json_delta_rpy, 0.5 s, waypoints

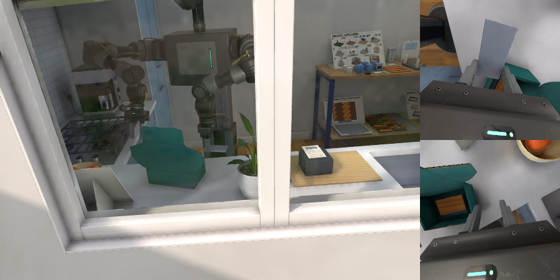R 521 -187 198, 34 -1 -94, -1 -100 0, 40. L 441 144 127, 0 0 -100, 100 9 0, 51. Base. Camera 1636 615 779, -84 -33 -43, -32 94 -9

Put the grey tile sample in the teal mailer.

{"right": {"position": {"x": 0.4, "y": -0.3, "z": -0.2}, "rotation": {"roll": 0.1, "pitch": 0.0, "yaw": 0.0}}, "left": {"position": {"x": 98.8, "y": -144.4, "z": -12.0}, "rotation": {"roll": 0.1, "pitch": -0.6, "yaw": -4.9}, "grip": 0.38}, "base": {"forward": 0.2, "left": 0.0, "turn_left": 0.0}}
